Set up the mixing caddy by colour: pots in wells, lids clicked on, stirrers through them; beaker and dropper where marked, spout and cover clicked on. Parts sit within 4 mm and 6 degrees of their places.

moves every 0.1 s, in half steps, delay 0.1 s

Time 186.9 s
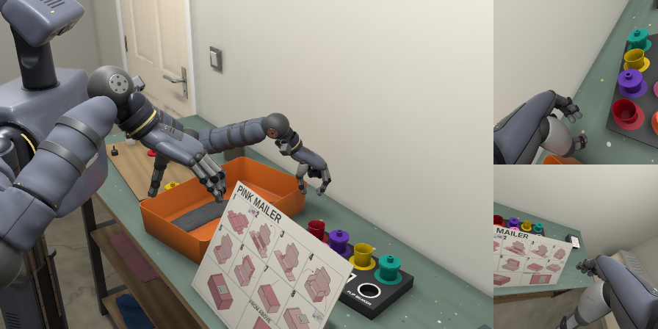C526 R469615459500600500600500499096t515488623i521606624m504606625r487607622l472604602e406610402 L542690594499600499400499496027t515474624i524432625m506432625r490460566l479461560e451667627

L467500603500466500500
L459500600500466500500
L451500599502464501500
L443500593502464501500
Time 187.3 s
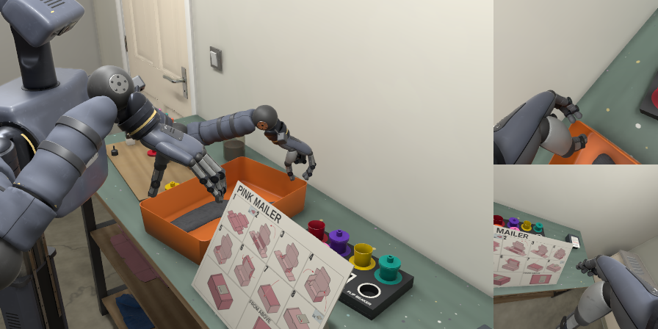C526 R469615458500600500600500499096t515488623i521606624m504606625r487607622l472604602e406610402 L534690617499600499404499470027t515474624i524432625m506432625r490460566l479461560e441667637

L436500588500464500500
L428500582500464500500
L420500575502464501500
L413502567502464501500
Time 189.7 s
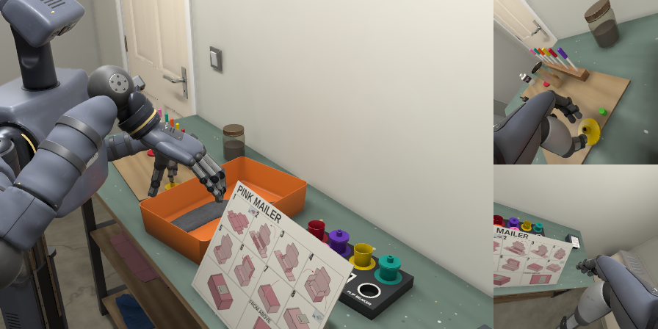C526 R469615459500600500600500499096t515488623i521606624m504606625r487607622l472604602e406610402 L432709655500600500503500400027t515474624i524432625m506432625r490460566l479461560e354674611

hold
L500500500
L500504500
L500514500
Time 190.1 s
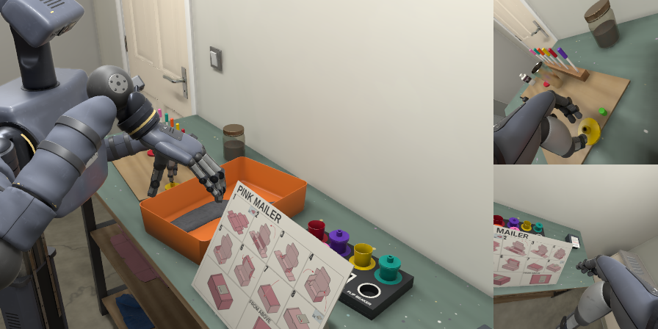C526 R469615458500600500600500499096t515488623i521606624m504606625r487607622l472604602e406610402 L432709655500600500502500400027t515474624i524432625m506432625r490460566l479461560e354674611

L498522499
L498526499
L500526500t500495500i500504500m500505500
L500520500
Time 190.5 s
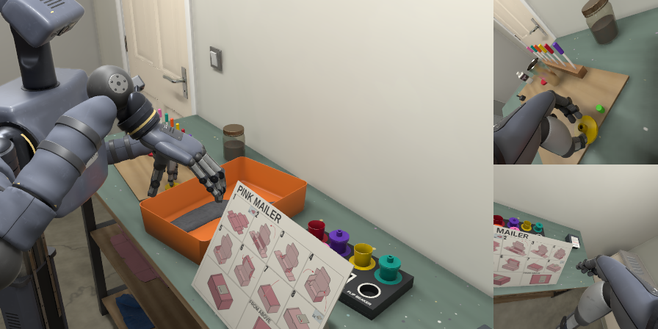C526 R469615458500600500600500499096t515488623i521606624m504606625r487607622l472604602e406610402 L431714655500600500502500400027t515474624i524432625m506432625r490460566l479461560e354674610

L500512500t500495500i500504500m500505500e497498501
L500506500t500496500i500504500m500505500
Lt500496500i500504500m500505500
Lt500496500i500504500m500505500
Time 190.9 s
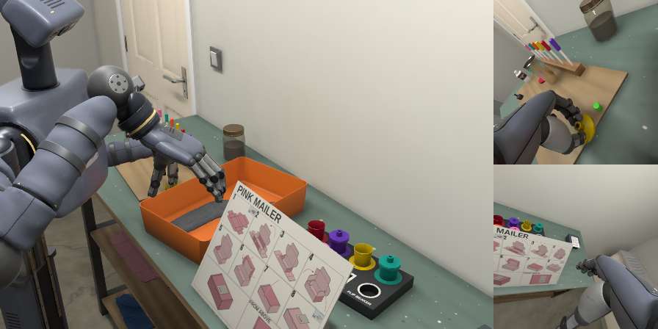C526 R469615459500600500600500499096t515488623i521606624m504606625r487607622l472604602e406610402 L432716655500600500502500400015t515468624i524438625m506439625r490460566l479461560e354674609

Lt500495500i500505500m500505500
Lt499497500i500505500m500501500
Lt500498499i500501500m500501499
Lt500493497i499502499m500503498r500500499l500500499
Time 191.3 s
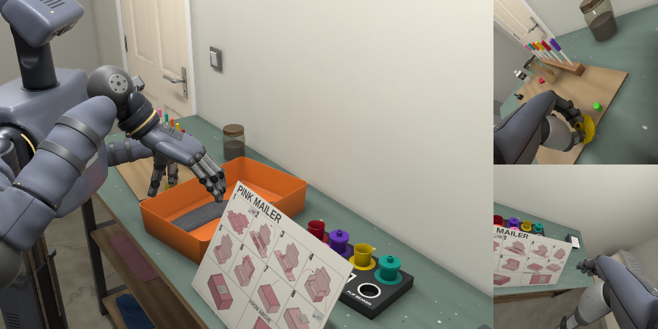C526 R469615458500600500600500499096t515488623i521606624m504606625r487607622l472604602e406610402 L432716655500600500502500400010t515466625i524441626m506442626r490460566l479461560e354674609

Lt501487496i499504498m500506497r500500497l501500497
Lt501489497i499504498
Lr500500497
L500490500i499505498r500500497l501500498
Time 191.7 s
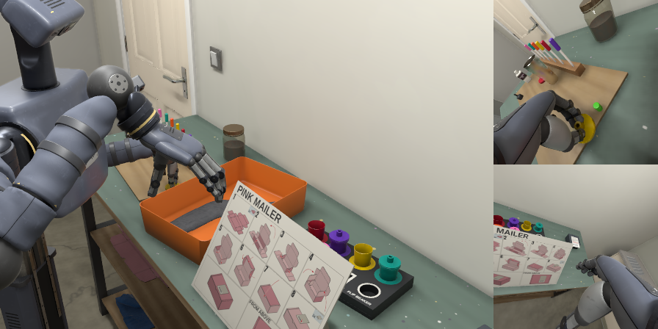C526 R469615459500600500600500499096t515488623i521606624m504606625r487607622l472604602e406610402 L432716655500600500502500400008t516464624i524441625m507443625r490460563l479461557e354674609

L500466500l500500498
L504440502500502500500r500500497l500500498
L511416500500508500500t500490496r500500497l500500498e507488540
L524406499500514500500t500489496l500499498e521490559
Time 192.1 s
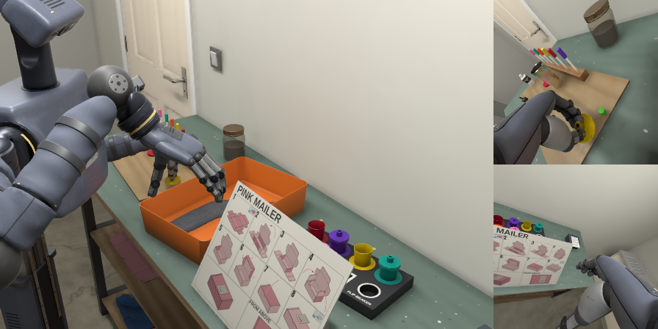C526 R469615458500600500600500499096t515488623i521606624m504606625r487607622l472604602e406610402 L432707655500600500501500400007t516464624i524441625m507443625r490460560l479461555e354674611

L548412499500520500500i498506498m499505498r500499498l500499498e550500571
L575430497500522500500t500488496m499506498l500499498e579510580
L596452495500522500500t500487496i498507498r500499498e597510578
L606474491499524502500i499507498r499499499l500499499e602508567
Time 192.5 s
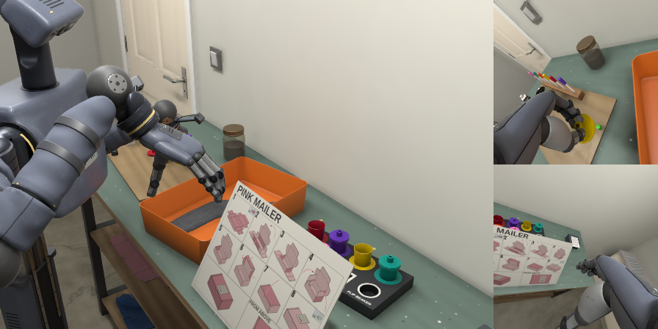C526 R469615458500600500600500499096t515488623i521606624m504606625r487607622l472604602e406610402 L444689655500600501486501401007t516464624i523441625m506443625r490459558l479459552e364673626

L608488487500526500500l500499499e599502553
L607494483498526499500t499488496r499499499e592498544
L607498478498526499500e591496537
L606500476501526498500e590492530
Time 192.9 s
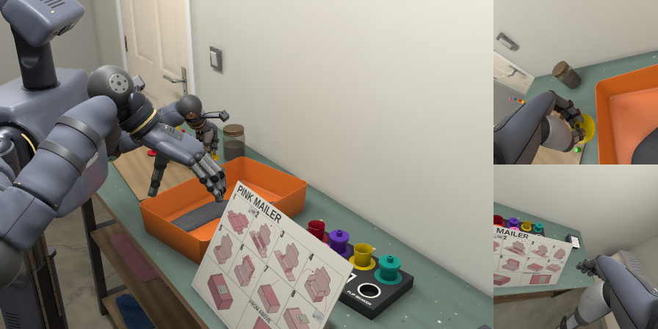C526 R469615459500600500600500499096t515488623i521606624m504606625r487607622l472604602e406610402 L468687652499600500468500405006t516464624i524441625m506443625r490458556l478458551e386674639

L606500471501526498500m500506497r500498499e586490522
L606500467498528499500e585488515
L603500462498528499500e583486509
L601500456499528497500e581486504
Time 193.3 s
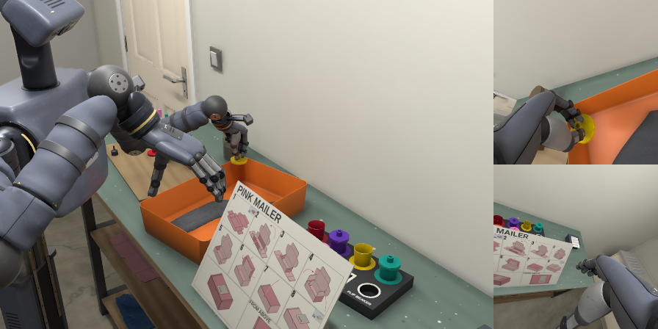C526 R469615459500600500600500499096t515488623i521606624m504606625r487607622l472604602e406610402 L491687645499600500449499414006t516464624i524441625m506443625r490457556l478458551e406672644

L599500451499530497500
L597500446499530497500
L595500441499530497500
L590500436499530497500
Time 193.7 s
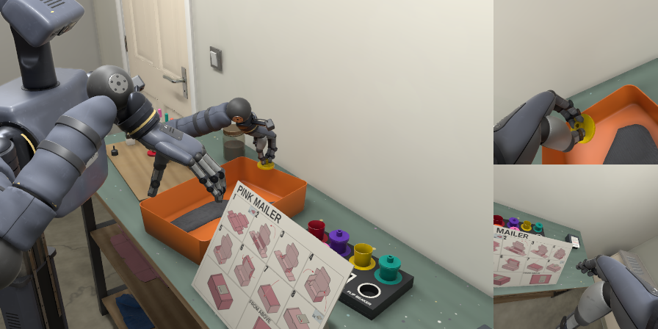C526 R469615459500600500600500499096t515488623i521606624m504606625r487607622l472604602e406610402 L513687635499600500432500427006t516464624i524441625m506443625r490457556l478458551e424668644

L586500430499530497500
L583502422498530499500
L580502419498528499500
L576500415499528497500
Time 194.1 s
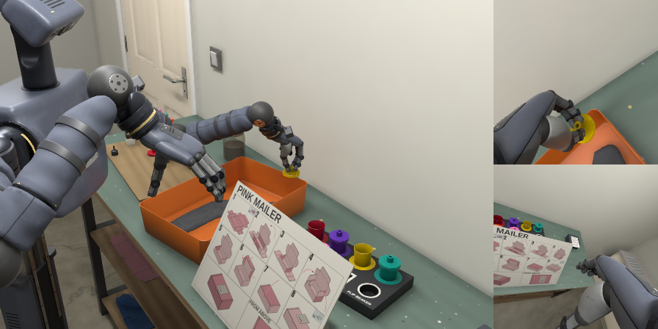C526 R469615459500600500600500499096t515488623i521606624m504606625r487607622l472604602e406610402 L532687620499600500418499443006t516464624i524441625m506443625r490457556l478458551e440667637

L571500411499530497500
L566502406499530497500
L561500402498530499500
L558500401498528499500
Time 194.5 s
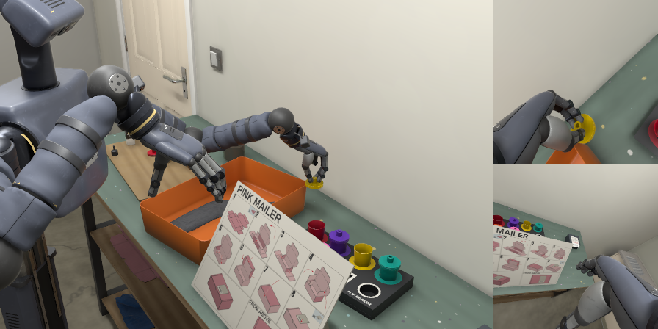C526 R469615459500600500600500499096t515488623i521606624m504606625r487607622l472604602e406610402 L547687602499600501407500462006t516464624i524441625m506443625r490457556l478458551e453666626

L552500398499528497500t498488496
L549502397499528497500
L545504395498526499500
L540504395498526499500
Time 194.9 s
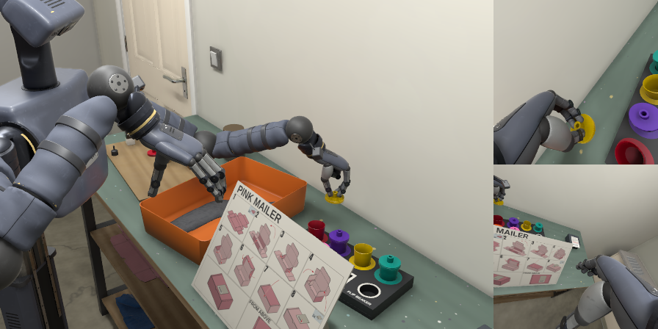C526 R469615459500600500600500499096t515488623i521606624m504606625r487607622l472604602e406610402 L558687580500600500402500482006t515464624i524441625m506443625r490457556l478458551e464663612

L534506395499526497500
L531510396501524498500
L528514394500522500500
L525518402498520499500
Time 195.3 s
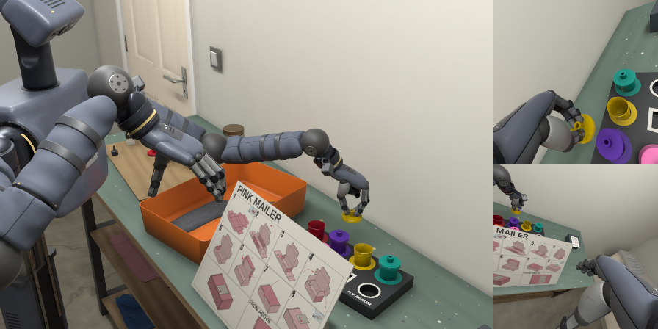C526 R469615459500600500600500499096t515488623i521606624m504606625r487607622l472604602e406610402 L566689557500600501400500501006t515464624i524441625m506443625r490457556l478458551e472658596

L518524416499518497500
L512526437499514497500
L506528461500510500500
L502524481
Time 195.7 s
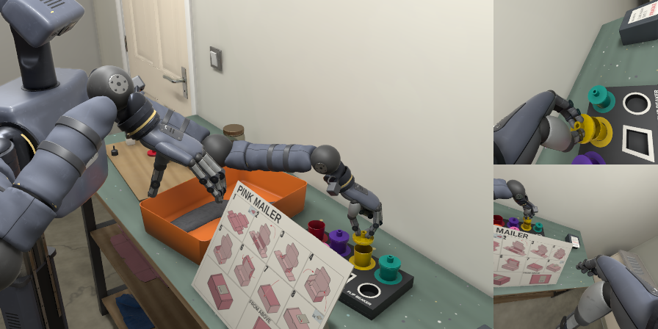C526 R469615458500600500600500499096t515488623i521606624m504606625r487607622l472604602e406610402 L570694541500600500401500513006t515464624i524441625m506443625r490457556l478458551e475654583

L501514494498502499500
hold
hold
hold
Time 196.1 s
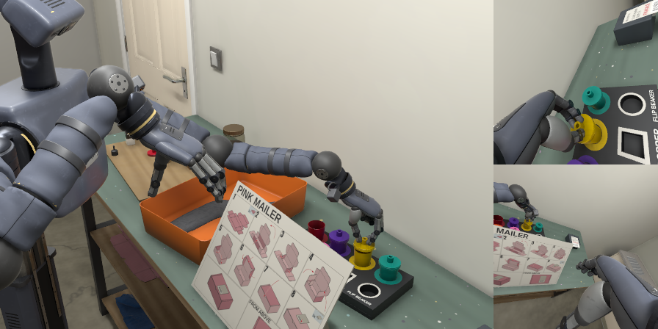C526 R469615459500600500600500499096t515488623i521606624m504606625r487607622l472604602e406610402 L570697539500600500401500515006t515464624i524441625m506443625r490457556l478458551e475653581

L498506504t499486495i498508497m500507497
L499510506499500497500t499482493i498510496m500508496
L499514506m500509496
L499514502t500481493
L500514500m499509496
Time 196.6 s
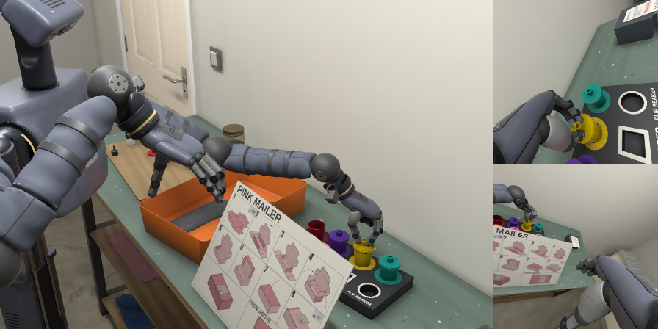C526 R469615458500600500600500499096t515488623i521606624m504606625r487607622l472604602e406610402 L570699540501600499401501515006t515464624i524442625m507443625r490457556l478458551e474655582

L500514500
L500514500
L500520500
L500524500
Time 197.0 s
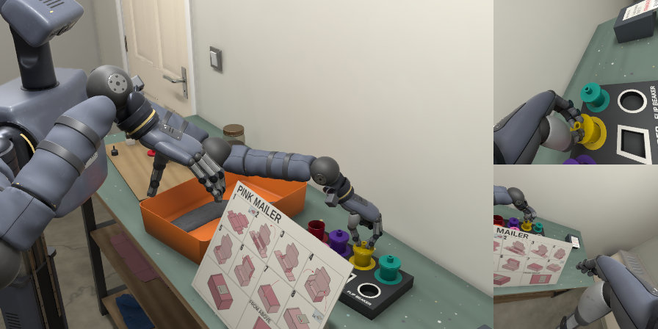C526 R469615458500600500600500499096t515488623i521606624m504606625r487607622l472604602e406610402 L570701540502600499401502515006t515464624i524442625m506443625r490457556l478458551e474655581

L501530503
L501540503
L499548502t503480492i498509497m500509495
hold
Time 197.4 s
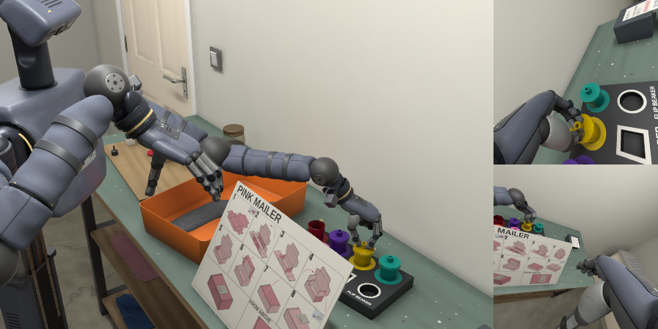C526 R468614459501600500600499499096t515488623i521606624m504606625r487607622l472604602e406610402 L570701540503600499401503515006t515463624i524442625m506443625r490457556l478458551e474655580

L501550503
hold
hold
L501524503t502486495i499507497m500508497
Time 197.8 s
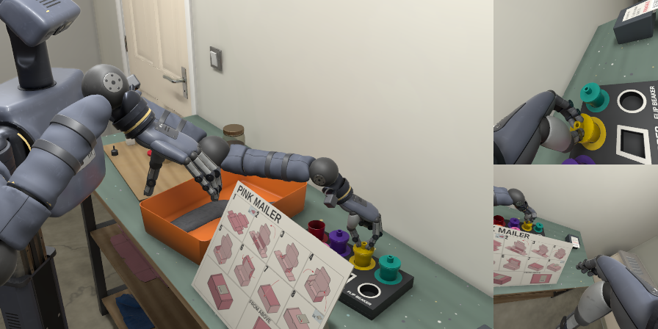C526 R467614459501600500600499499096t515488623i521606624m504606625r487607622l472604602e406610402 L570701540503600498401503515006t515463623i523441625m506442625r490457556l478458551e474654580

L501506503t501495499i500502499m500503499
L502500501t500501500i500499500m500499500
Lt499502500i500498500m500497500
R497498501 L497502503t499503499i500496500m500496500
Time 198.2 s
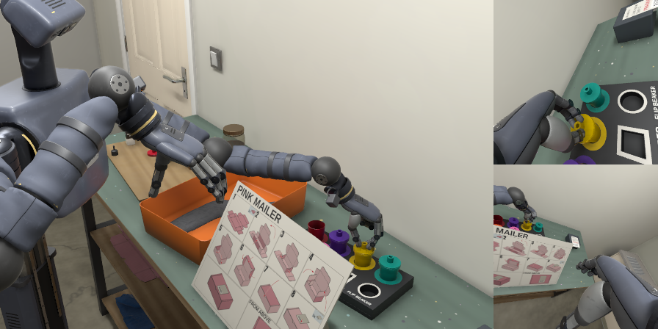C526 R470615458500600500600500499096t515488623i521606624m504606625r487607622l472604602e406610402 L571701540501600499401501515008t516465624i524440625m506442625r490457556l478458551e474655581

Lt499504500i500496500m500495500
Lt499509500i500492500m500491500r500502504l500502504
Lt500507501l500501503
L502502501t500507501m500496500r500502507l501502506
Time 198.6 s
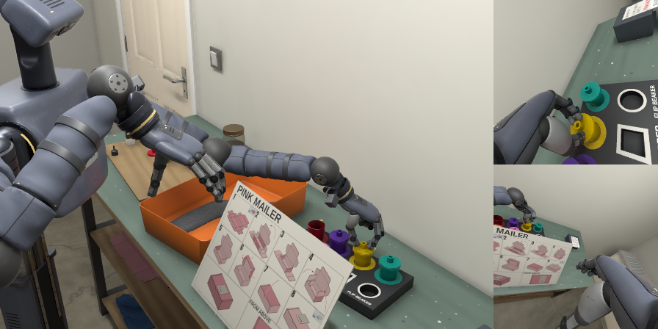C526 R469615458500600500600500499096t515488623i521606624m504606625r487607622l472604602e406610402 L570701540501600499401501515020t515470623i524434625m506435625r490458557l478459553e474655581

L502502501t500505501l501501504
Lt500505501i500498501r500500502l500500503
Lr500500502l500500502
Lr500500502
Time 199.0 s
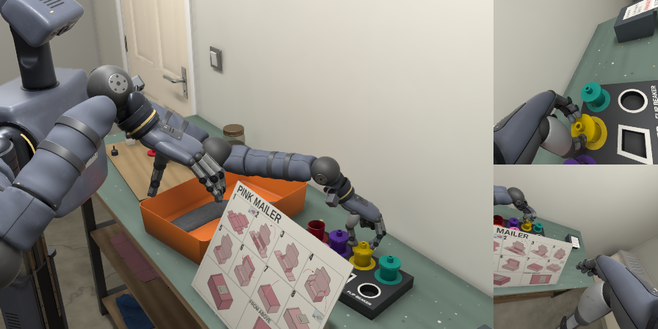C526 R469615459500600500600500499096t515488623i521606624m504606625r487607622l472604602e406610402 L570701540501600499401502515027t515474624i524431625m506432625r490459563l478460557e474655581

R500500500 L501502498t500503501
Li499500500r500500502l501500501
L498490499
L497466501500498500500r500501501
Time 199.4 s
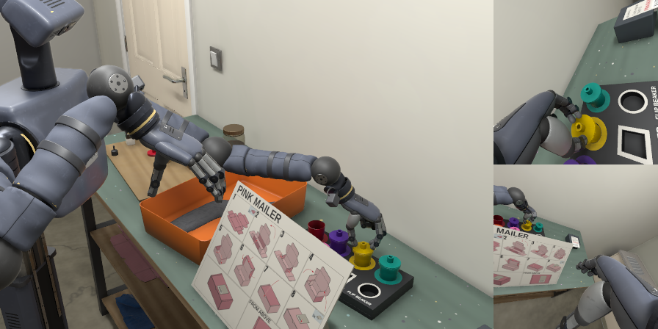C526 R469615458500600500600500499096t515488623i521606624m504606625r487607622l472604602e406610402 L571700540501600499401501515029t515476625i523431626m506432625r490459565l479461559e474655581

L494440515500494500500t500499500i500501500e507492525
L483422534500492500500t500498500i501501500
L469428558499490502500
L455448579499488502500t500498500
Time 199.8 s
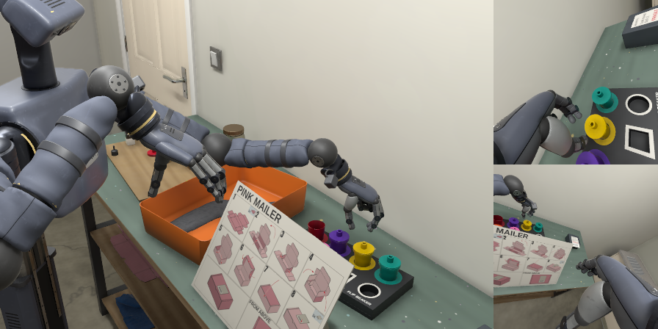C526 R469615458500600500600500499096t515488623i521606624m504606625r487607622l472604602e406610402 L568687545502600499401502510029t515476625i524432626m506432625r490460566l479461559e475654586

L450468592500488500500
L446482595502488501500
L445492594501488503500
L443498593499488502500
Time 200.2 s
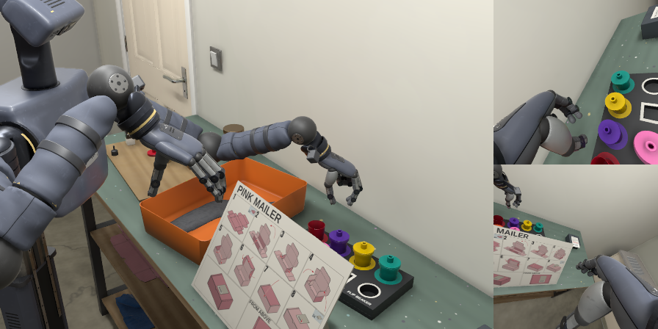C526 R469615459500600500600500499096t515488623i521606624m504606625r487607622l472604602e406610402 L557680564502600500400502501027t515474625i524432626m506432625r490460566l479461559e469660603

L442502595499486502500
L440502594501486503500
L440500594501486503500
L440500594500486500500
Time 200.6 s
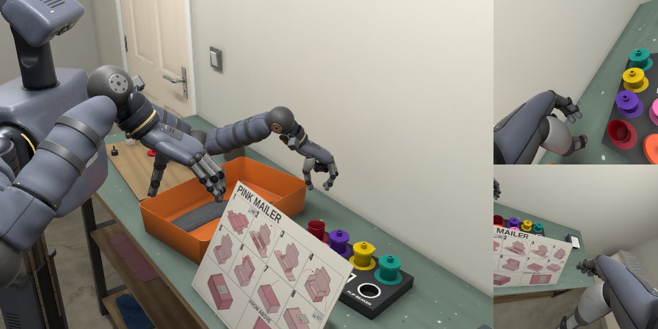C526 R469615459500600500600500499096t515488623i521606624m504606625r487607622l472604602e406610402 L544680584501600500400501491027t515474625i524432626m506432625r490460566l479461559e458665619

L439502591500486500500
L435502590501486503500e436494573
L435500590501484503500
L436500588499484502500
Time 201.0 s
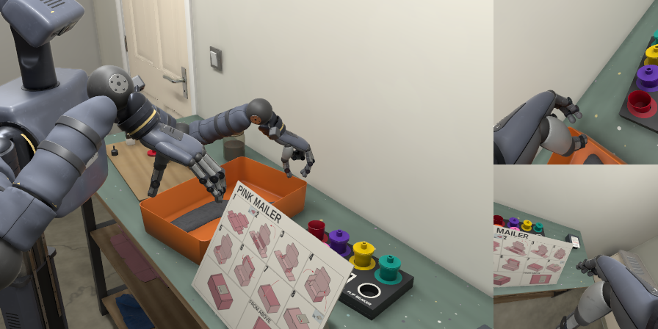C526 R469615458500600500600500499096t515488623i521606624m504606625r487607622l472604602e406610402 L530680604501600500402501480027t515474625i524432626m506432625r490460566l479461559e444666635

L434500587499484502500
L433500586502484501500
L433500585502486501500
L431500584502486501500
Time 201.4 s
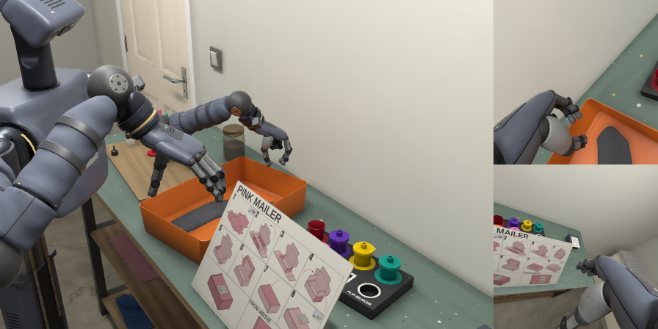C526 R469615459500600500600500499096t515488623i521606624m504606625r487607622l472604602e406610402 L516680623501600500405501469027t515474625i524432626m506432625r490460566l479461559e427664647

L431502584499484502500
L430502583499484502500
L428502582501484503500
L428502582502484501500
